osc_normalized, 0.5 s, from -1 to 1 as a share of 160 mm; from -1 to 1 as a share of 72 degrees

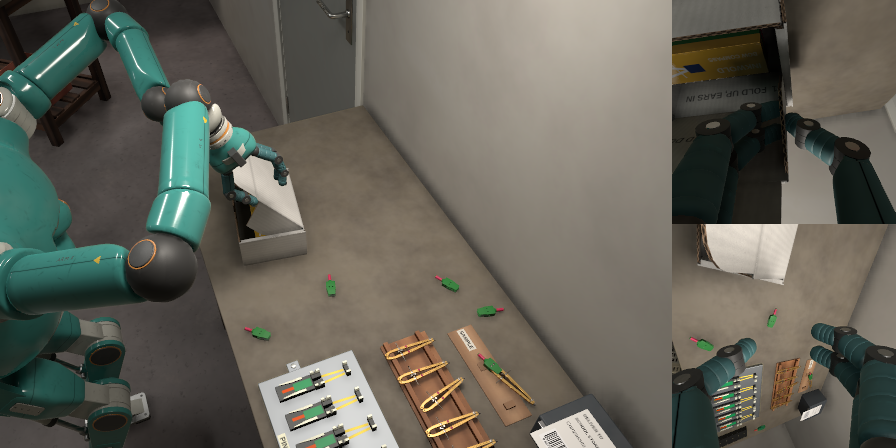R 551 -136 247, 45 -7 -89, 88 21 42, 49, tips 0 -34 145, 12 32 146, -12 32 147. L 559 104 135, 67 -9 -74, 25 96 12, 0, tips 0 8 145, 12 -9 146, -12 -6 146. Base. Camera 403 -938 986, 24 65 -72, 94 -35 -1

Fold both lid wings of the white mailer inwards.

[0.155, 0.656, 0.071, 0.081, 0.031, -0.157, 0.22, 0.000, 0.000, 0.000, 0.000, 0.000, 0.000, 0.000, 0.000, 0.000, 0.000, 0.000, 0.000, 0.000, 0.000, 0.000, 1.00, 0.000, 0.000, 0.000, 0.000, 0.000, 0.000, 0.000, 0.000, 0.000, 0.000, 0.000, 0.000]
